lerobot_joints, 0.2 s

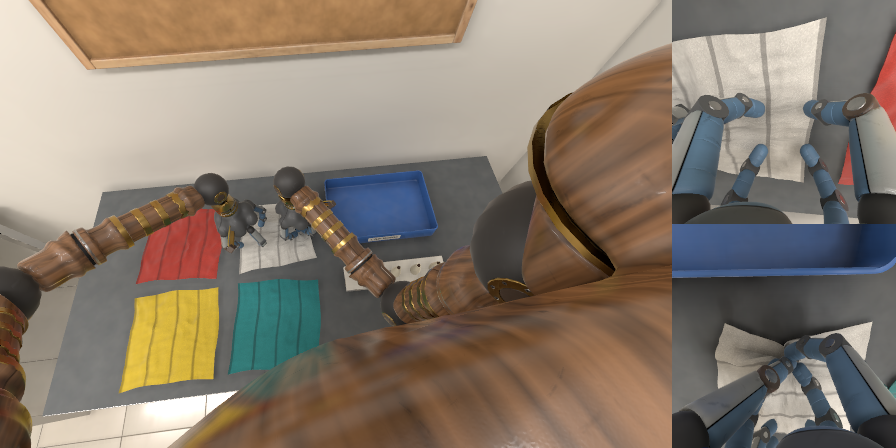R joints -23 1 7 103 -1 -103 -98, 528 -120 840, 1 0 -100, -39 92 -1, 0, tips 0 11 173, 14 0 171, 0 30 176, -14 1 171. L joints 33 61 -112 92 62 -68 3, 580 43 853, -3 -8 -100, -40 92 -6, 75, tips 0 47 179, 47 0 179, 0 -47 179, -47 0 179. Torso joints 538. Base. Head -28 64. Camera 91 -28 1761, 38 -20 -90, -46 -89 0
{"right_j1.pos": -22.6, "right_j2.pos": 0.7, "right_j3.pos": 7.3, "right_j4.pos": 102.7, "right_j5.pos": -0.5, "right_j6.pos": -102.9, "right_j7.pos": -98.0, "right_grip.pos": 0, "right_thumb_x.pos": 0.0, "right_thumb_y.pos": 10.5, "right_thumb_z.pos": 173.5, "right_index_x.pos": 13.9, "right_index_y.pos": 0.2, "right_index_z.pos": 171.3, "right_middle_x.pos": 0.0, "right_middle_y.pos": 29.7, "right_middle_z.pos": 175.8, "right_ring_x.pos": -14.4, "right_ring_y.pos": 1.1, "right_ring_z.pos": 170.7, "left_j1.pos": 32.8, "left_j2.pos": 61.0, "left_j3.pos": -112.2, "left_j4.pos": 92.4, "left_j5.pos": 61.6, "left_j6.pos": -68.3, "left_j7.pos": 2.8, "left_grip.pos": 38, "left_thumb_x.pos": 0.0, "left_thumb_y.pos": 47.4, "left_thumb_z.pos": 178.7, "left_index_x.pos": 46.9, "left_index_y.pos": 0.1, "left_index_z.pos": 178.7, "left_middle_x.pos": -0.1, "left_middle_y.pos": -47.1, "left_middle_z.pos": 179.1, "left_ring_x.pos": -46.8, "left_ring_y.pos": 0.2, "left_ring_z.pos": 178.7, "t1.pos": 537.9, "forward.pos": 0.0, "left.pos": 0.0, "turn_left.pos": 0.0, "pan.pos": -27.5, "tilt.pos": 64.1}

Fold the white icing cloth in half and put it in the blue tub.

{"right_j1.pos": -22.6, "right_j2.pos": 0.7, "right_j3.pos": 7.3, "right_j4.pos": 102.7, "right_j5.pos": -0.5, "right_j6.pos": -102.8, "right_j7.pos": -98.0, "right_grip.pos": 0, "right_thumb_x.pos": 0.0, "right_thumb_y.pos": 19.4, "right_thumb_z.pos": 167.4, "right_index_x.pos": 1.9, "right_index_y.pos": 0.3, "right_index_z.pos": 164.2, "right_middle_x.pos": -0.1, "right_middle_y.pos": 10.2, "right_middle_z.pos": 165.3, "right_ring_x.pos": -5.6, "right_ring_y.pos": 0.4, "right_ring_z.pos": 165.3, "left_j1.pos": 33.1, "left_j2.pos": 60.6, "left_j3.pos": -112.0, "left_j4.pos": 92.2, "left_j5.pos": 62.3, "left_j6.pos": -67.8, "left_j7.pos": 2.1, "left_grip.pos": 38, "left_thumb_x.pos": 0.0, "left_thumb_y.pos": 47.6, "left_thumb_z.pos": 178.7, "left_index_x.pos": 46.9, "left_index_y.pos": 0.0, "left_index_z.pos": 178.7, "left_middle_x.pos": -0.5, "left_middle_y.pos": -47.7, "left_middle_z.pos": 179.1, "left_ring_x.pos": -47.1, "left_ring_y.pos": 0.0, "left_ring_z.pos": 178.4, "t1.pos": 537.9, "forward.pos": 0.0, "left.pos": 0.0, "turn_left.pos": 0.0, "pan.pos": -27.5, "tilt.pos": 64.1}
